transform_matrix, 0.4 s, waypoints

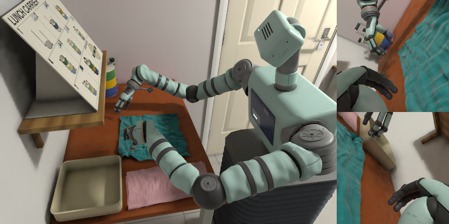R 646 -322 77, 35 9 -93, 55 79 28, 44, tips 12 11 104, 18 68 105, 4 67 105. L 610 -88 77, 30 -11 -95, -27 94 -19, 44, tips 12 -11 104, 18 -68 105, 4 -67 105. Base. Camera 551 629 753, -11 -80 -59, -99 13 1
right matrix: -0.761 0.547 0.348 0.646 0.608 0.789 0.088 -0.322 -0.226 0.279 -0.933 0.077; gripper: 0.044; thumb: 0.012 0.011 0.104; index: 0.018 0.068 0.105; middle: 0.004 0.067 0.105
left matrix: -0.914 -0.273 0.299 0.610 -0.316 0.943 -0.105 -0.088 -0.253 -0.190 -0.949 0.077; gripper: 0.044; thumb: 0.012 -0.011 0.104; index: 0.018 -0.068 0.105; middle: 0.004 -0.067 0.105
base: 0.000 0.000 0.000

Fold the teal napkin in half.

right matrix: -0.959 0.262 0.109 0.628 0.269 0.961 0.056 -0.240 -0.090 0.083 -0.992 0.052; gripper: 0.045; thumb: 0.012 0.010 0.104; middle: 0.004 0.068 0.104
left matrix: -0.991 -0.102 0.088 0.477 -0.107 0.993 -0.050 -0.163 -0.082 -0.059 -0.995 0.053; gripper: 0.045; thumb: 0.012 -0.010 0.104; index: 0.017 -0.069 0.105
